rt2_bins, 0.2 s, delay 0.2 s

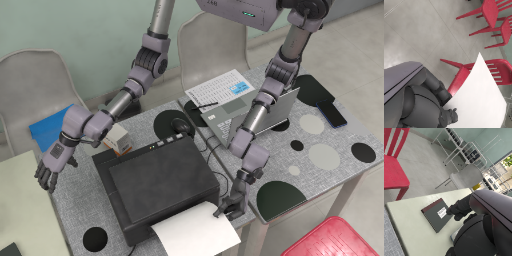R 639 -309 278, 8 -16 -98, 99 -6 9, 96, tips 15 -12 123, 26 105 124, 5 106 125, -16 106 122, -40 102 103. L 493 192 252, 87 -49 -5, -25 -54 81, 0, tips 15 -42 124, 21 -55 125, 5 -52 126, -12 -43 56, -27 -36 54. Base. Camera 1010 424 1398, -53 -33 -78, -51 86 -2

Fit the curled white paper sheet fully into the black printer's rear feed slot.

0 128 128 128 128 128 128 0 128 128 128 128 128 128 128 128 128 128 128 128 128 128 128 128 128 127 128 128 128 255 128 128 128 128 128 128 128 128 128 128 128 128 128 128 128 128 128 128
